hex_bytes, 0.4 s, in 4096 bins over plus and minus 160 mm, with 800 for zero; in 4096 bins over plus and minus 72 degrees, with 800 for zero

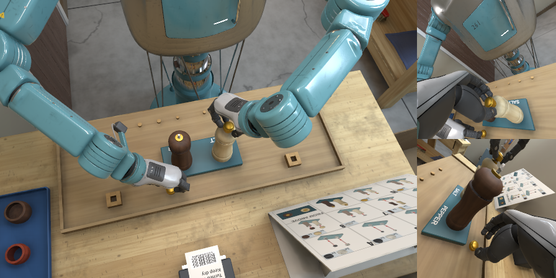R -72 747 211, 0 100 0, 99 0 -14, 31, tips 15 24 125, 23 70 125, 6 70 125. L 69 615 307, 1 100 0, 70 -1 -71, 23, tips 14 -28 124, 24 -66 126, 6 -66 125. Base. Camera 819, 3 91 41, 100 -4 0

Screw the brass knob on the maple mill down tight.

800800800800800800ACA8008008008008008008008008008047FE7FF7F88022D6AFF8068108008007EC7FF8007E9800800800800
